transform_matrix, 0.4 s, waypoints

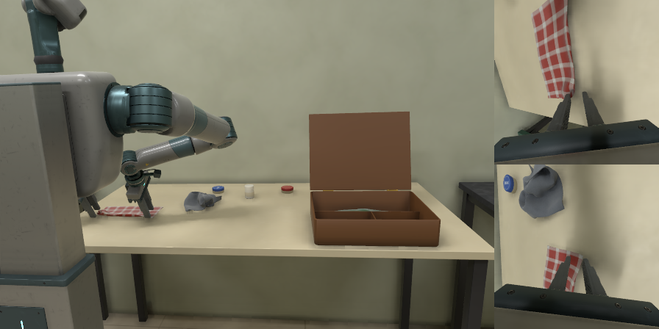R 516 -16 31, 48 1 -87, -87 0 -48, 30. L 515 213 30, 49 -2 -87, -87 0 -49, 30. Base. Camera -837 -601 535, 97 13 -23, 12 -99 -4
right matrix: 0.004 -0.875 0.485 0.516 -1.000 0.000 0.009 -0.016 -0.008 -0.485 -0.875 0.031; gripper: 0.030
left matrix: -0.004 -0.872 0.489 0.515 -1.000 -0.005 -0.016 0.213 0.016 -0.489 -0.872 0.030; gripper: 0.030
base: 0.000 0.000 0.000

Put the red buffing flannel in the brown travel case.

right matrix: 0.183 -0.918 0.351 0.503 -0.981 -0.193 0.007 -0.008 0.062 -0.346 -0.936 0.061; gripper: 0.040
left matrix: 0.164 -0.929 0.331 0.521 -0.984 -0.176 -0.007 0.206 0.065 -0.325 -0.943 0.062; gripper: 0.041
base: 0.000 0.001 0.000
